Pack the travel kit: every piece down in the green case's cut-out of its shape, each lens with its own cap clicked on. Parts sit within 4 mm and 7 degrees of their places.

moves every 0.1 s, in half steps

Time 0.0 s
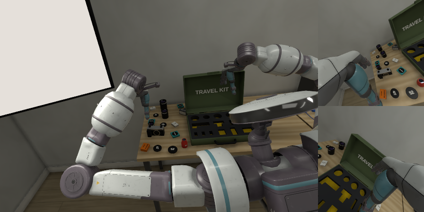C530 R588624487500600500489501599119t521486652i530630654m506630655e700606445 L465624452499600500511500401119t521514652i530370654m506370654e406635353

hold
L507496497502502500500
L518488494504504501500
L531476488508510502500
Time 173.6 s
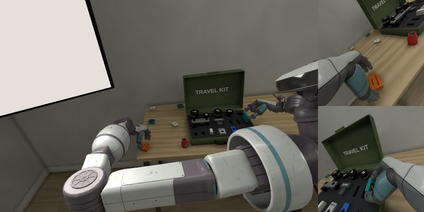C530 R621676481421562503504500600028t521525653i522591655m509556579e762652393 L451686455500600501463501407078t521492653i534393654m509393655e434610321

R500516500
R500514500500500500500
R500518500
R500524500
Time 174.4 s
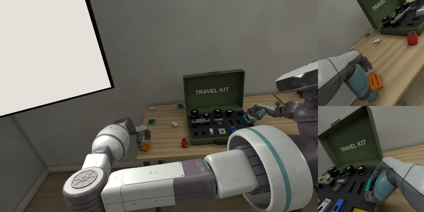C530 R621684481422562504504500600028t521525653i522591655m509556579e761656391 L451686455500600501463501407078t521492653i534393654m509393655e434610321

hold
hold
hold
R500502500t500510499i501490499 L500510502t500495500i500504500m500504500
Rt500501500i500499500 L500520502498500498500t500494500i500506500m500505500
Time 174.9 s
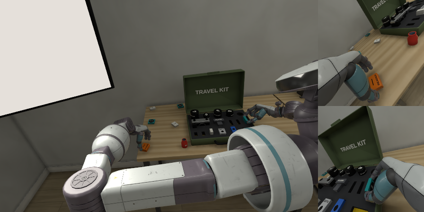C530 R621684481422562504504500600028t522525653i522591655m509556579e761656391 L451687455500600501463501407077t522491653i534394654m509393655e434610321

Rt500499500i500501500 L500526500
L500526500t500495500i500505500m500505499
R500500500t500499500i500501500 L500520500t500496500i500505500m500505499
L500510500t500496500i500505500m500505500
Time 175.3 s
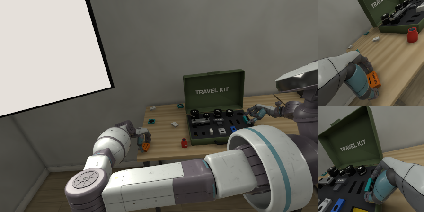C530 R621684481422562504504500600031t522523653i522593655m509556579e761656391 L451692455501600500463501407064t522484653i534401654m509400654e434612322

Rt500495500i500505500m500500501 Lt500496500i500505500m500505500
Rt500492500i500508500m500499506 Lt500496500i500505500m500504500
Rt500494500i500506500m500500507 Lt500496500i500505500m500505500
Rm500500507 Lt500496500i500505500m500505500
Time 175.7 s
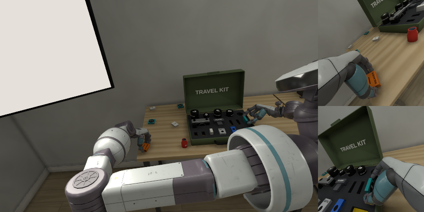C530 R621684481422562504504500600041t522516653i522600655m509555584e761656391 L451692455501600500463501407055t522481653i534406654m509405654e434612322

Rm500500507 Lt500501500i500499500
Rm500499506 Lt500496500i500501500m500501500
Rm500499505 Lt500488499i500504499m499503499
Ri499499500 Lt501480497i499509499m499506498
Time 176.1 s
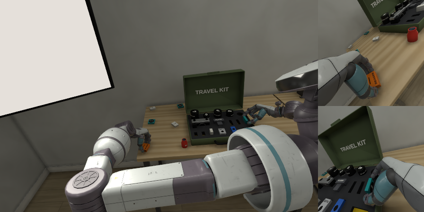C530 R621684481422562504504500600041t522516653i522600655m509554591e761656391 L451692455501600500463501407053t522480653i534407654m509407654e434612322

R500498500 Lt501481497m499508498
R500488500t500501500 L500492500t501481497i499511499m500510498
R502474500 L502482500t501481497i499511498
R508466502498498498500 L510462500500502500500
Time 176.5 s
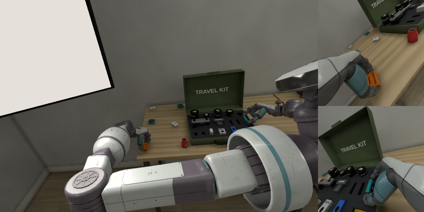C530 R622681482422562504505500600040t522516653i521599655m509554592e761655392 L451691455501600501464501407051t521479653i534408655m509407654e434612322

R518464504499496494500 L524448501500506500500
R535466508500494490500 L553446503500512500500
R550466513501490486500 L581454503500518500500
R568466519500486482500 L602462504500522500500
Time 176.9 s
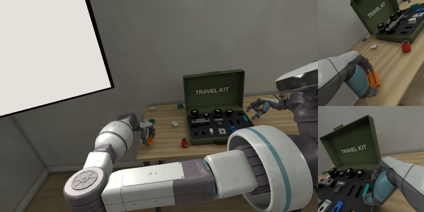C530 R629674483426568500500500600040t522516653i521599655m509554592e765645391 L462680456501600501456501410051t521479653i534408654m509408654e434612322

R581468522501484476500 L616470505498524500500
R591472524502482474500 L622478504500526500500
R595476525502480472500m500500501 L622482504500528498500e500548545
R591482524504480472500 L622484504498528498500
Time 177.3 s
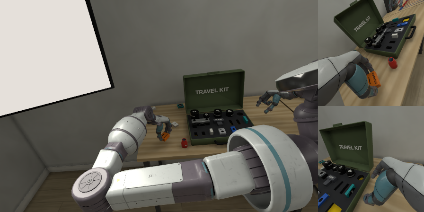C530 R649668488441581492486500599040t522516653i521599655m509554592e770631387 L487675456500600501439501421051t521479653i534408654m509408654e433621330

R583486522506482475500 L623482506498526500500
R570496517504486480500 L624486504498526498500
R552504513503490484500 L624484504500528498500
R531512509502494490500 L624484504500528500500
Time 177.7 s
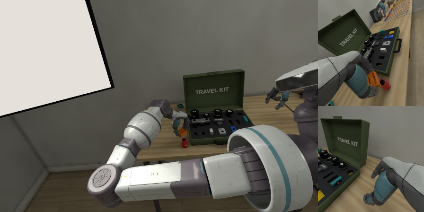C530 R665668491455589489475500597040t522516653i521599655m509554593e771626384 L514671457500600500424500435051t521479653i534408654m509408654e436636346

R515516505501496496500 L624484504500526498500e530556597
R506514501500498498500 L622484504500526498500e536548600
L622484504500528500500e543546605
R500502500 L624484504500528498500e552544610
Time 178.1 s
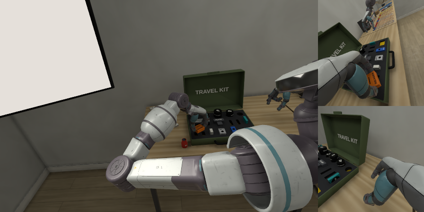C530 R667670492458590488473500596040t522516653i521599655m509554593e771626384 L541667457500600501413500452051t521479653i534408654m509408654e444648369

L624484504498526498500e558538611
L622484504498526498500e566532611
L622482504500526498500e574522610
L624484503500526498500
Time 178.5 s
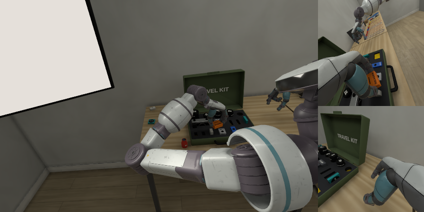C530 R667670492458590489474500596040t522516653i521599655m509554593e771626384 L568664458501600500405501470051t521479653i534408654m509408654e459655393

L622486502500526500500
L622488504500528500500
L622492504502528498500
L616506505500524498500
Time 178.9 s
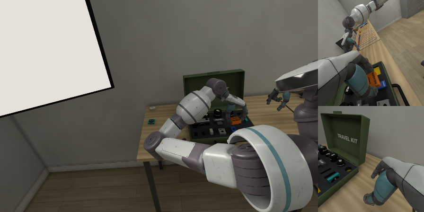C530 R667670492458590489474500596040t522516653i521599655m509554593e771626384 L595661459500600500400500491051t521479653i534408654m509408654e479657415

L602520502500522498500
L576536500500516498500e556516533
L547548500502510498500
L520548500
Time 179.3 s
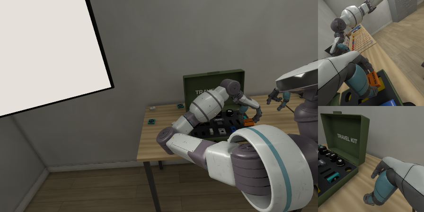C530 R667670492458590489474500596040t522516653i521599655m509554593e771626384 L613669459500600500400500503051t521479653i534408654m509408654e493661424

L506542499500502498500
L500532500
L498526502
L498516500
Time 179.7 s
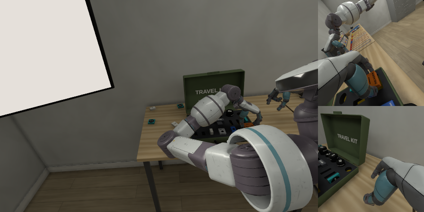C530 R667670492458590489474500596040t522516653i521599655m509554593e771626384 L613676459501600500400501504051t521479653i534408654m509408654e493665421

L498508500
L500502500
hold
hold
hold
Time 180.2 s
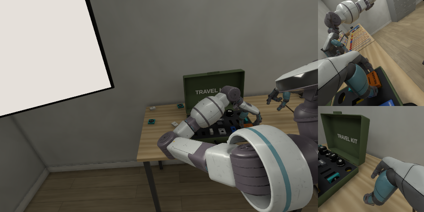C530 R667670492458590489474500596040t522516653i521599655m509554593e771626384 L613677459501600500400501504051t521479653i534408654m509408654e493666421

L502504500498498502500
L502510500496496501500
L502514500
L500516500
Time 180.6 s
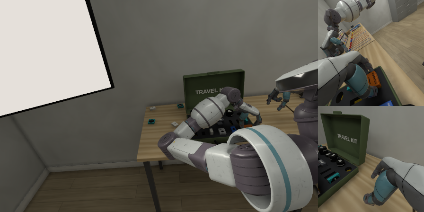C530 R667670492458590489474500596040t522516653i521599655m509554593e771626384 L614680459501600498400501503051t521479653i534408654m509408654e493667421

L500512500
L500508502
L500504500
L500502500
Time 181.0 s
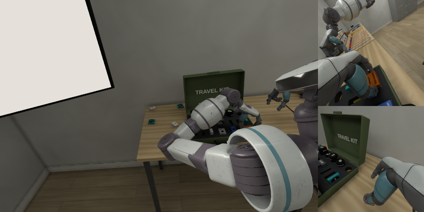C530 R667670492458590489474500596040t522516653i521599655m509554593e771626384 L614681459501600498400501503051t521479653i534408654m509408654e493668420

hold
hold
Lt502485498i499507499m500507498
L500498500t501495500i500502500m500503500
Lt500501500i500499500m500499500
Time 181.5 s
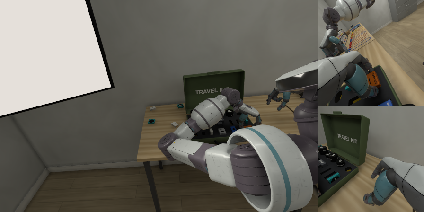C530 R667670492458590489474500596040t522516653i521599655m509554593e771626384 L614681459501600498400501503052t522480653i534407655m509407655e493668420

hold
Li500499500m500499500
Lt500501500i500499500m500499500
Lt500502500i500497500m500497500
L500496500t500506500i500493500m500492500
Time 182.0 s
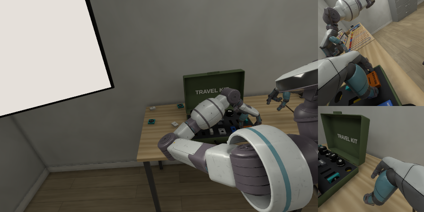C530 R667670492458590489474500596040t522516653i521599655m509554593e771626384 L614681459501600498400501503056t522482653i534405655m509405655e493668420

L498484500i500493500
L494470499500498500500t500503500
L472464498500490500500
L446464496500482500500
